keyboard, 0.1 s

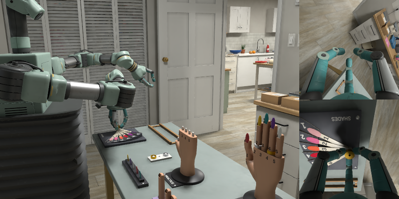R -170 396 1212, 0 100 0, 18 0 98, 19, tips 0 -17 146, 17 9 146, -15 9 146. L 3 230 1520, 64 65 42, 63 -75 20, 26, tips 0 21 146, 18 -11 147, -18 -11 147. Base. Camera 1201, -1 21 98, 100 3 0

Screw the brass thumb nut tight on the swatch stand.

R> z5 thumb 0 -2 0 index 1 1 0 middle -1 1 0
